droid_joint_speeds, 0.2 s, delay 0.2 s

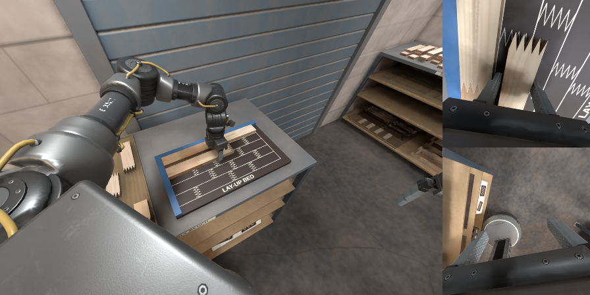R joints 119 42 -122 108 -72 17 153, 506 -330 231, 0 0 -100, 0 -100 0, 110. L joints 87 34 -111 86 -67 -1 -71, 553 299 35, 0 0 -100, -55 -84 0, 54. Torso joints 804. Base. Head 29 49. Camera 119 38 648, 58 32 -75, 48 -88 0

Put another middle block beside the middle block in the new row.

[0.00, -0.02, 0.01, 0.00, 0.00, 0.00, 0.02, 0.00, 0.13, 0.36, 0.10, 0.49, -0.18, -0.06, 0.49, 0.51, 0.000, 0.001, 0.000, -0.01, 0.00, 0.00]
